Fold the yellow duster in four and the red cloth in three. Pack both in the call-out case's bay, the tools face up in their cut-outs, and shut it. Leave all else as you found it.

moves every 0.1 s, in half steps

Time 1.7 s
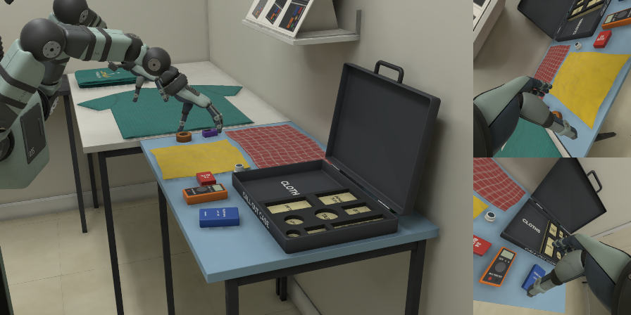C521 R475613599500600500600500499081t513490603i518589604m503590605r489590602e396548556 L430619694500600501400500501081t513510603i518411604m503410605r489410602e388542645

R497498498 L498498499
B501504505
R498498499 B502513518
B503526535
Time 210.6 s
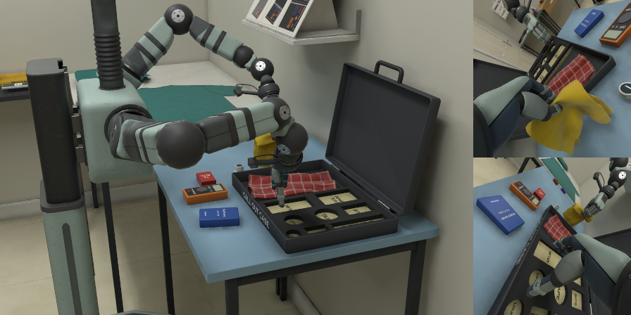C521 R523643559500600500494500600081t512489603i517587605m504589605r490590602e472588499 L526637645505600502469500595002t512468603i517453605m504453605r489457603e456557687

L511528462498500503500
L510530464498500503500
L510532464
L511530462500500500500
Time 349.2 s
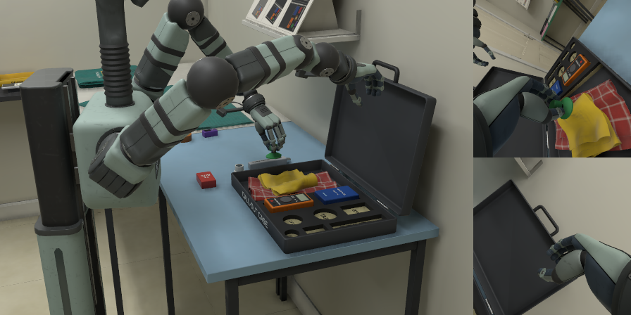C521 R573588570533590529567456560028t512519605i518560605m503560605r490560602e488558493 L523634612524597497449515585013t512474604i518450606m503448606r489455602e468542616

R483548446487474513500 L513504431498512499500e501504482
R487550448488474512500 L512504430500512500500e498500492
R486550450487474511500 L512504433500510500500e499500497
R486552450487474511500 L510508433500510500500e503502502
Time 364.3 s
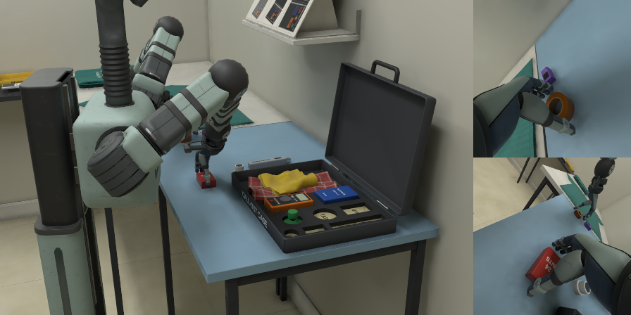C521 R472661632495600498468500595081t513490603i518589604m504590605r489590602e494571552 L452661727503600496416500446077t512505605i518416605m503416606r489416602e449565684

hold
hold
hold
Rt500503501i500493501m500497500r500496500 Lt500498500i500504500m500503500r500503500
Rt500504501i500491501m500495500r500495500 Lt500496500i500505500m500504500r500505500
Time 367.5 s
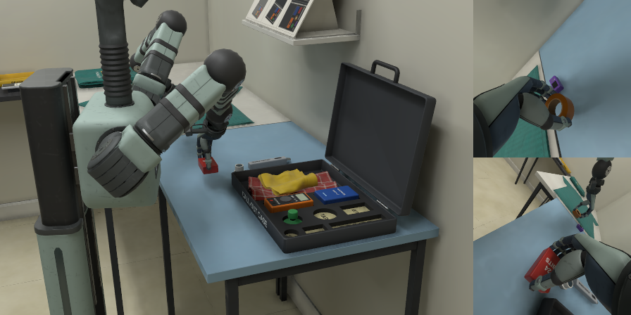C521 R475647629495600498471500596066t513497605i518575605m503575605r489574602e492564544 L455649726502600496414500449049t513495605i518435605m503432605r489437602e452559678

R547462460500516500500 L528456468500520500500
R554476456500520500500 L534462459498526499500
R555486454500522500500 L537472457498528499500
R558492453500524500500 L539480454500528500500e504478474
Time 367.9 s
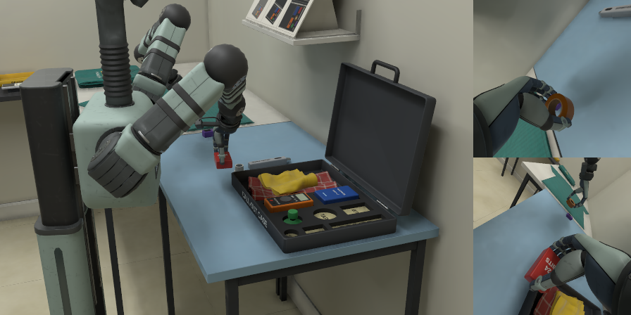C521 R487641620494600499485500599066t513497605i518575605m503575605r489574602e493560533 L462641718502600496406500465049t512495605i518435605m503432605r489437602e455554672

R557496452500524500500 L537486450500528500500e502478473
R558496451501524498500 L536486447501530498500
R558496453501524498500t499517501i499490500m501495500 L535490449500530500500
R559496456500526500500 L537492450500530500500e511488478
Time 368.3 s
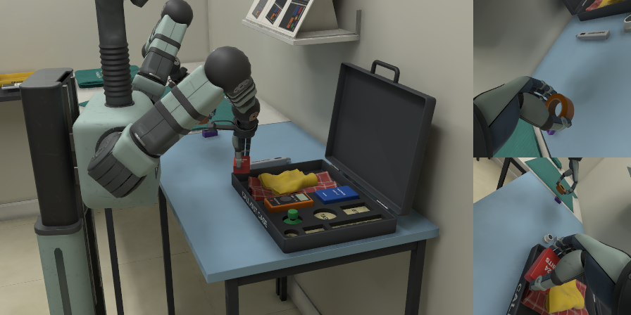C521 R500641610495600501504500600066t513497605i518575605m503575605r489574602e494559522 L471639707500600496401500487049t512495605i518435605m503432605r489437602e458551666

R559496456498528499500 L535494449498528499500e500484477
R557496455498528499500 L533492450498526499500e505488475
R558498453500528500500 L531494451500526500500e517494475
R562498455500528500500 L533494450500526500500
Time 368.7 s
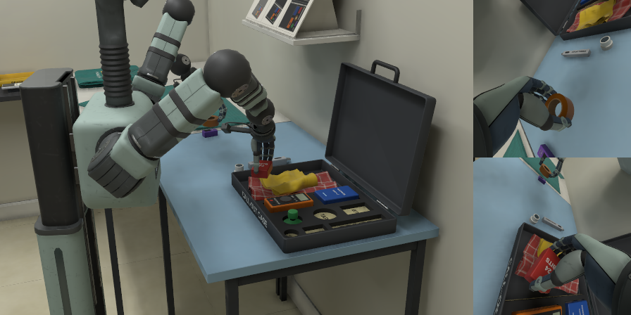C521 R514640600495600501525500597065t512497605i517575605m504575605r489574602e494559514 L479638696499600495400500508049t512495605i518435605m503432605r489437602e460548660

R562498458500528500500 L533494450500524500500
R562498458501530498500 L533496450500524500500
R559498460501530498500e507510481 L531496449499524497500
R560498461500530500500 L531496449499524497500e502488478
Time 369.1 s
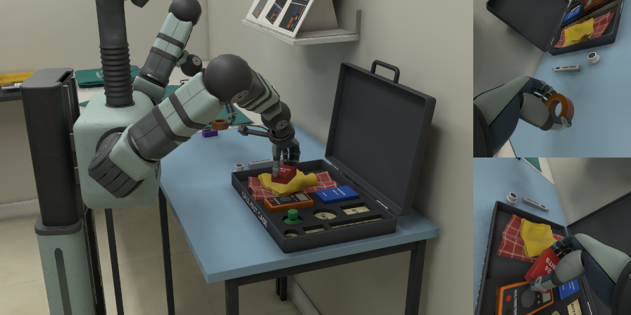C521 R528640592495600503546500589065t512497605i517575605m504575605r489574602e495560509 L486637685499600496404500527049t512495605i518435605m503432605r489437602e464547654

R565498462500530500500 L531496449500524500500e499488474
R565498462498532499500 L529496452500522500500
R564500464498532499500 L525496454500520500500
R563502465500530500500 L525496454500520500500
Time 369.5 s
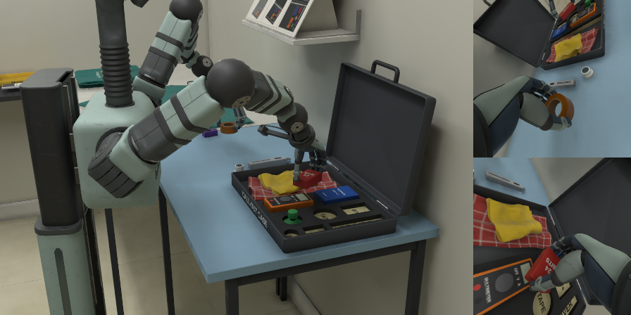C521 R543640584496600503566500575065t512497605i517575605m504575605r489574602e496562508 L493637675498600496410500543049t512495605i518435605m503432605r489437602e465545648

R560504466501530498500 L525498454500520500500
R562504467501532498500 L525498454500518500500
R562504470500532500500 L525498454500518500500
R560506470500530500500 L527498451499520497500
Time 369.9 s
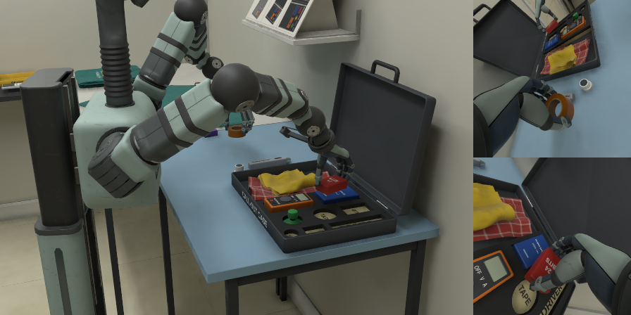C521 R558641577496600505582500557065t512497605i517575605m504575605r489574602e498565510 L499637665497600497417499556049t512495605i518435605m503432605r489437602e469545643

R558508477498530499500 L530498446499522497500
R553512481498530499500 L532498442500524500500e504496477
R539524489501524498500 L529498447500522500500e501496479
R526534495501516498500 L522496455500518500500e507500481
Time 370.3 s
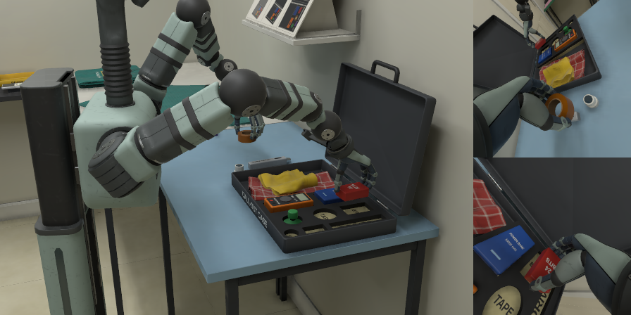C521 R570645573498600505592500539065t512497605i517575605m504575605r489574602e501569515 L506637653497600497428500569049t512495605i518435605m503432605r489437602e470545637

R514532499500508500500 L515496467500512500500
R507524500498504499500 L510498480500506500500
R500514500 L503498490
L498498496499502497500
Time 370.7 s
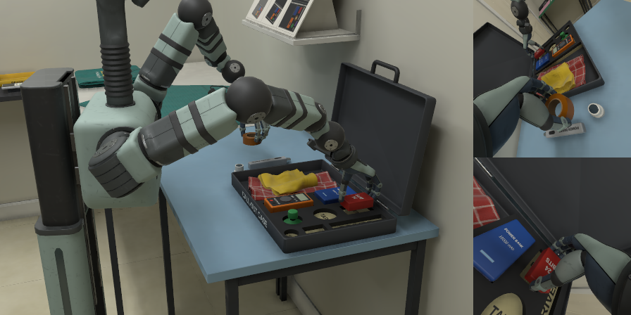C521 R572651573498600505594500535065t512497605i517575605m504575605r489574602e504573517 L509637649496600497432499573049t512495605i518435605m503432605r489437602e472545635

L497498498
L498498499500500500500
hold
hold
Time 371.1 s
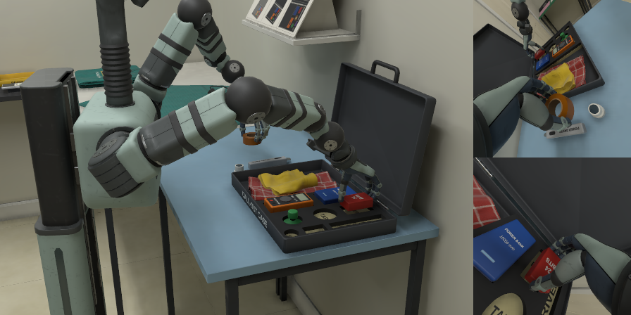C521 R572651574498600505594500535065t512497605i517575605m504575605r489574602e504573517 L509637649497600497433500574049t512495605i518435605m503432605r489437602e472545635

hold
hold
R498496499
hold
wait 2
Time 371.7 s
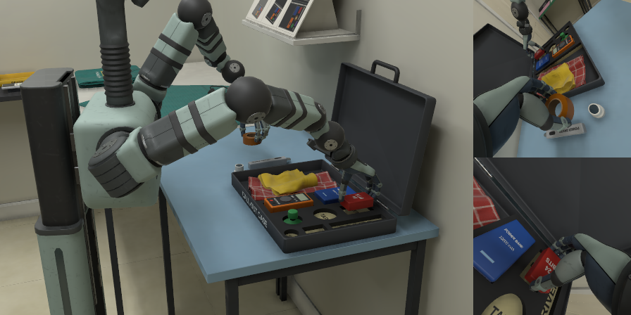C521 R572651574498600505594500535065t512497605i517575605m504575605r489574602e504573517 L509637649496600497433500574049t512495605i518435605m503432605r489437602e472545635

R498500499501502498500
R499504502502502497500
R501506503502502497500
R499506502502502497500
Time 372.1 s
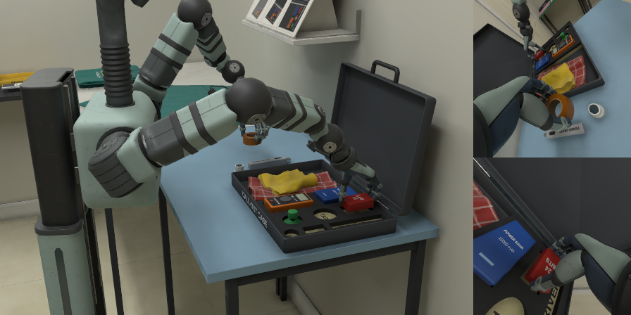C521 R573652574500600506594498533065t512497605i517575605m504575605r489574602e504573518 L509637649496600497433500574049t512495605i518435605m503432605r489437602e472545635

hold
hold
hold
R499500497
R499502497
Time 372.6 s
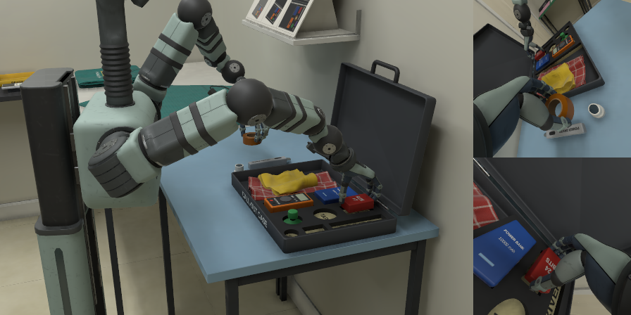C521 R573653574501600506594497533065t512497605i517575605m504575605r489574602e504574517 L509637649496600497433500574049t512495605i518435605m503432605r489437602e472545635

R498504496
R497504498t501517502m499495500r501497500
R498506499
R498508499
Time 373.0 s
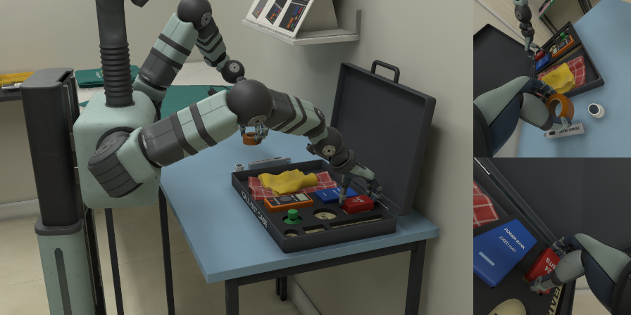C521 R573654574502600506594496533066t513496605i517574605m503574605r490574602e504574517 L509637649497600497433500574049t512495605i518435605m503432605r489437602e472545635

R498510499
R497512498
R498512496
hold
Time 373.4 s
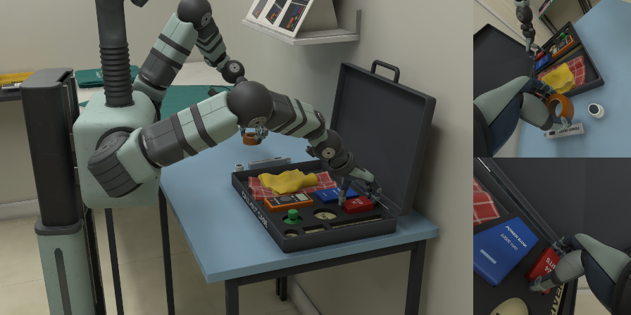C521 R573656574501600506594497533066t513496605i517574605m503574605r490574602e505575517 L509637649496600497433500574049t512495605i518435605m503432605r489437602e472545635

hold
Rt499518501m501496500r499498500
R497498501
hold
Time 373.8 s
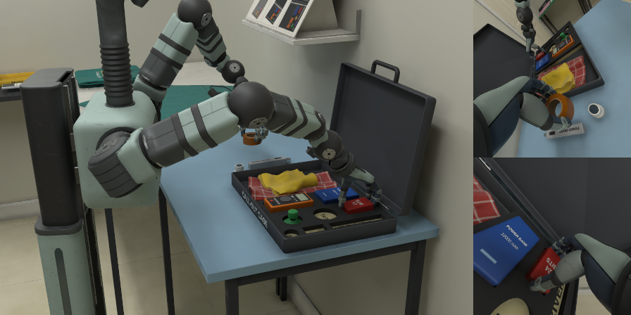C521 R573656574501600506594497533066t513496605i517574605m503575606r489574602e505575518 L509637649496600497433500574049t512495605i518435605m503432605r489437602e472545635

R498498499
Lt501483499r500503500
Rt500509501i500495500m500498500r500499500
Rt501500500i500499500m500499500r501500500
Rt500499500i500501500m500501500r500501500
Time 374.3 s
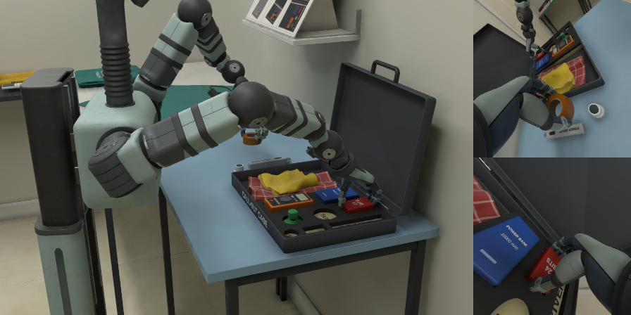C521 R573656574501600506594497533067t513495604i517575605m503575606r490574602e505575518 L509637649496600497433500574049t513495605i518435605m503432605r489437602e472545635

hold
Rt499500500i500501500m500502500r500502500
Ri500502500m500502500r500502500
Rt500498500i500503500m500503500r500503500
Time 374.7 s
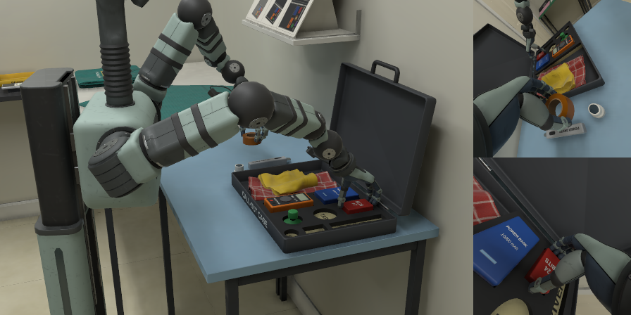C521 R573656574501600506594497533071t512494604i517577605m503577606r490576602e505575518 L509637649496600497433500574049t513495605i518435605m503432605r489437602e472545635

Ri500502500
Rt500499500i500503500m500504500r500503500
Rt500501500i500505500m500505500r500506500
Rt500502501
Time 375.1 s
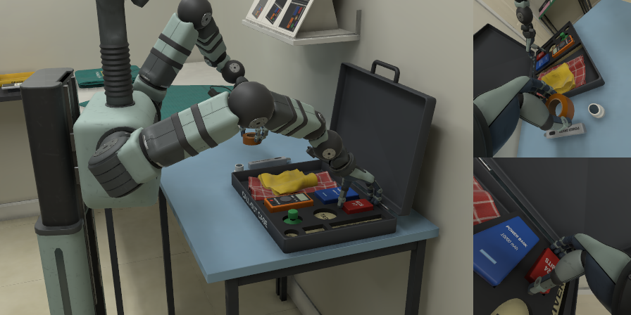C521 R573656574501600506594497533077t512493604i517582605m503582606r489582602e505575518 L509637649496600497433500574049t513495605i518435605m503432605r489437602e472545635

Rt500502500
Rt500502500
Rt500502500
hold
Lt499482499m501505500r500503499
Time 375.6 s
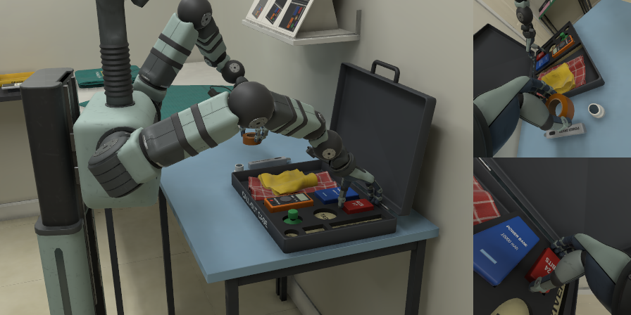C521 R573656574501600506594497533075t513495604i517583605m503583606r489584602e505575518 L509637649496600497433500574049t513495605i518435605m503432605r489437602e472545635

R498496499
R498488499
R498476499
R498468499
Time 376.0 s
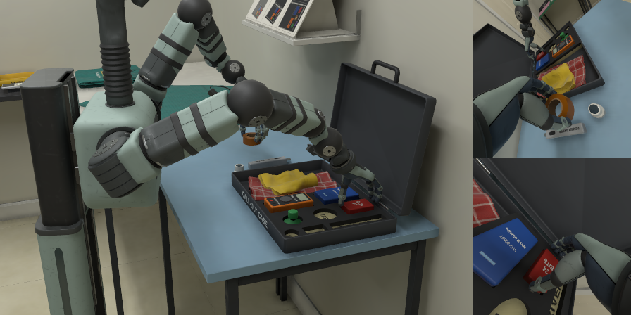C521 R573653574501600506594497533075t513495604i517583605m503583606r489584602e504574518 L509637649496600497433500574049t512495605i518435605m504432606r489437602e472545635

R497466498
R498468496
R499472497
R498480499
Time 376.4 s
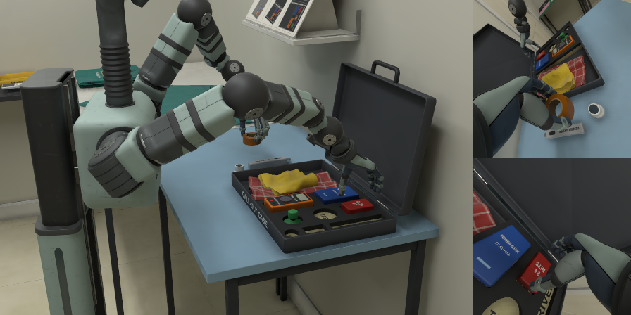C521 R573647574501600506594497533075t513495604i517583605m503583606r489584602e502570517 L509637649496600497433500574049t512495605i518435605m504432606r489437602e472545635

R498488499
R498494499e504506498
hold
hold
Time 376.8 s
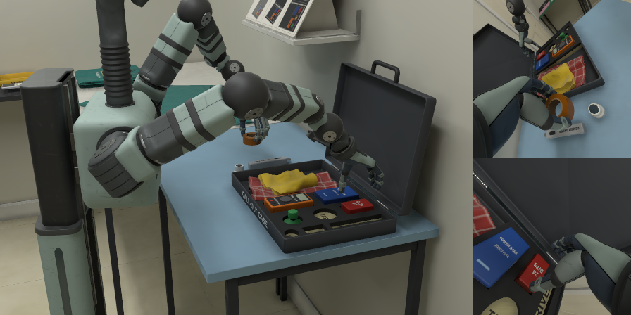C521 R573645574501600506594497533075t513495604i517583605m503583606r489584602e502570517 L509637649497600497433500574049t512495605i518435605m504432606r489437602e472545635

hold
R496494488500494500500 L505498484500502500500
R493490477500490500500 L513498466500506500500
R489486463497484501500 L522498448500510500500
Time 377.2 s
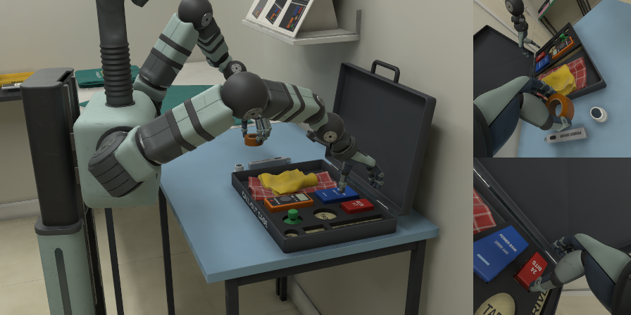C521 R572644572501600506593497537075t513495604i517583605m503583606r489584602e502569514 L511637645496600497434500575049t512495605i518435605m504432606r489437602e472545633

R487482452497478501500 L529498436500512500500
R484482449497478501500 L532498431501514498500
R483482450499478502500 L532498431500514500500t500482499m499506499
R482484452499476502500 L533498433500512500500
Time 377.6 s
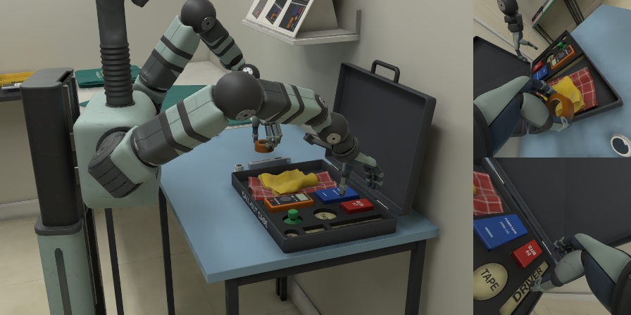C521 R569641561499600504586499552075t513495604i517583605m503583606r489584602e498566503 L518637631496600498442499582049t512495605i518435605m504432606r489437602e475546624

R481484454497476501500 L532500435500510500500
R481484454498476499500 L533500433498510499500e504506481
R479486453500476500500 L533500433498512499500e506506485
R478488454499478502500 L533500433501512498500
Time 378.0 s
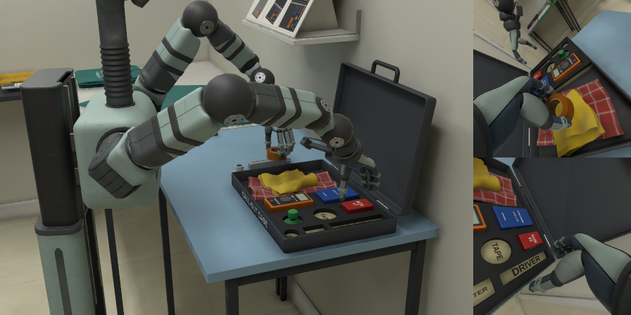C521 R566638551499600502575499567075t513495604i517583605m503583606r489584602e494565493 L526637616495600498449499586049t512495605i518435605m503432606r489437602e476548619

R478490454497478501500 L533502433501510498500
R478492454498476499500 L533504433498510499500e512512491
R476492455500474500500 L532502435498510499500e514512499
R474492454500474500500 L532502435498508499500e516514496
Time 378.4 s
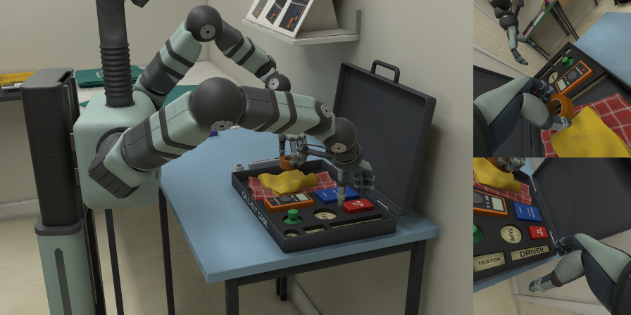C521 R561636540499600501561500579075t513495604i517583605m503583606r489584602e489565485 L534638601495600499457499590049t512495605i518435605m503432606r489437602e479550615

R474492454499474497500 L529506436500508500500e517516499
R474492454499474497500 L529506436500508500500e519518500
R472492453500474500500 L527506435501508498500e522520502
R470494456500474500500 L527512435499508497500
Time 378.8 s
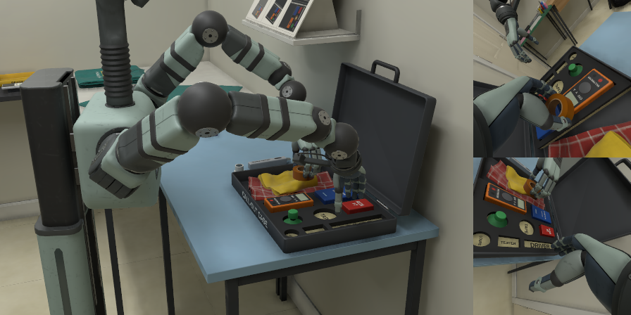C521 R556634530500600501544499590075t513495604i517583605m503583606r489584602e484565478 L540640586495600499462499593049t512495605i518435605m503432606r489437602e482553614

R466496459500476500500 L526520437498506499500
R466496463500478500500 L524526437500506500500e531536491
R464496467498480499500 L523528439500506500500e532538493
R464498474497484501500 L519528449498506499500e530540492
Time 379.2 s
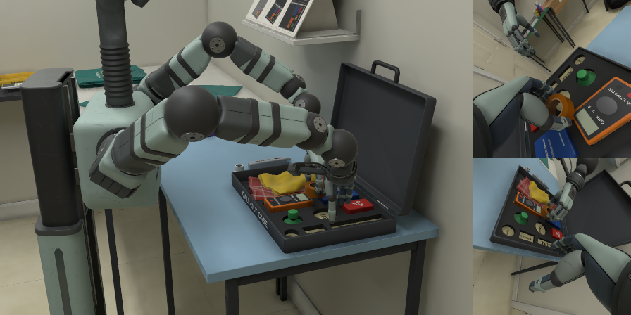C521 R549634521500600500528499596075t513495604i517583605m503583606r489584602e479565473 L547646572495600499467499594049t512495605i518435605m503432606r489437602e489561612

R467498478499488502500 L515526455e525536497
R474498485500490500500 L511518467499502497500e520528498
R480498490500494500500 L506512478501502498500
R489498498500498500500 L501506491500502500500
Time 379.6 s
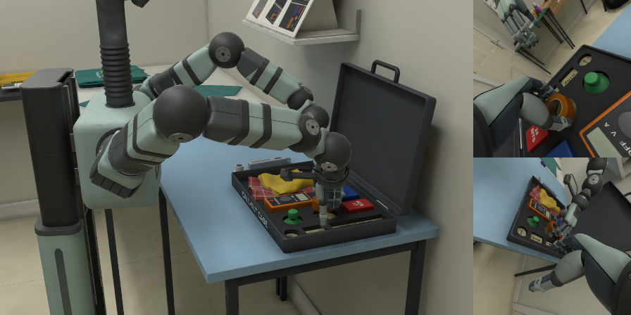C521 R543634516500600500520500598075t513495604i517583605m503583606r489584602e475564471 L550651564495600500470499595049t512495605i518435605m503432606r489437602e492566611

hold
L499498502
hold
R497498501
hold
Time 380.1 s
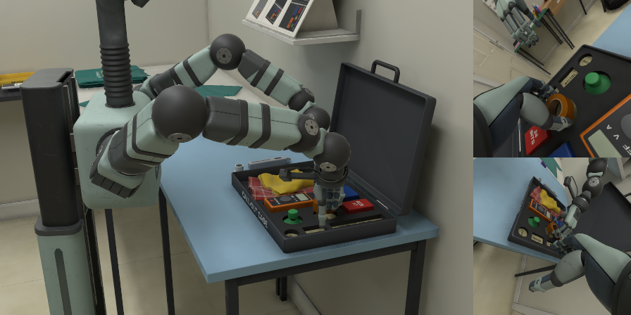C521 R543634516500600500520500598075t513495604i517583605m503583606r489584602e475564471 L550651563495600499470499595049t512495605i518435605m503432606r489437602e493567610

L497498505
L499498506
hold
L498498503
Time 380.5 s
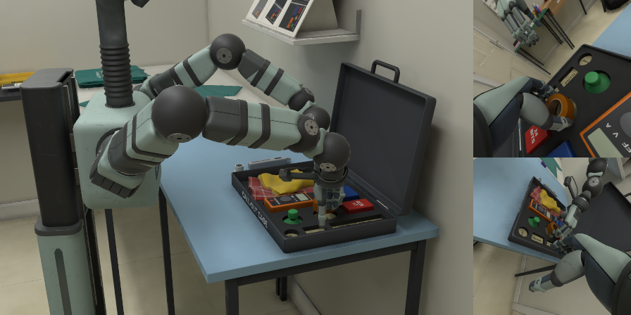C521 R543634516500600500520500598075t513495604i517583605m503583606r489584602e475564471 L550651564495600499470499595049t512495605i518435605m503432606r489437602e493567611

hold
hold
L499502502
L499506502
L499506502
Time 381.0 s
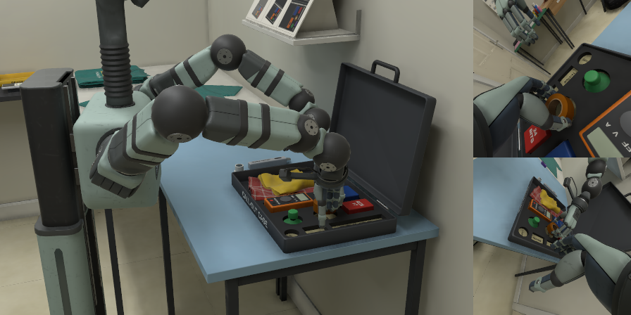C521 R543634516500600500520500598075t513495604i517583605m503583606r489584602e475564471 L550652564495600499470499595049t512495605i518435605m503432606r489437602e493567611

L499506502500502500500
hold
L497500501
Lt499483498i499510498m501506498r501503500
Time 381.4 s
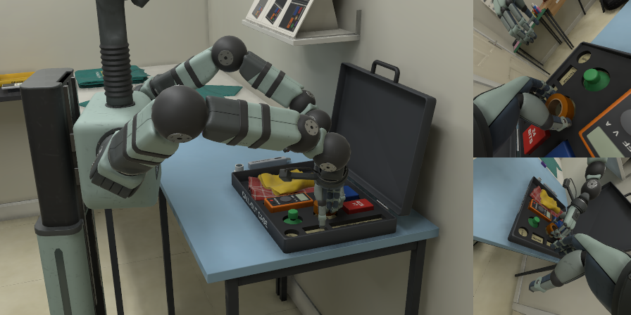C521 R543634516500600500520500598075t513495604i517583605m503583606r489584602e475564471 L550653564495600499471499596049t512495605i518435605m503432606r489437602e494568611

hold
hold
L498500503
L498502503
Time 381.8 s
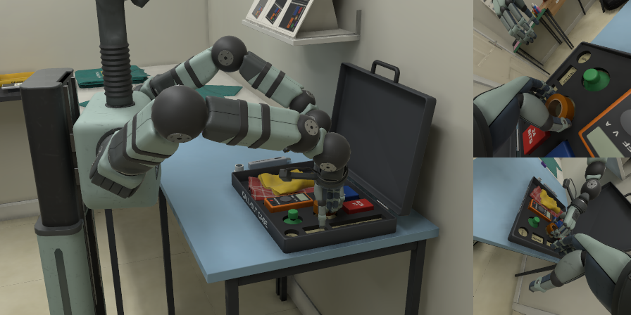C521 R543634516500600500520500598075t513495604i517583605m503583606r489584602e475564471 L550653564495600499471499596049t512495604i518436605m503433605r489438602e494568611

L496504502
L497506501
L499506502t501481499i499508499
L498506503
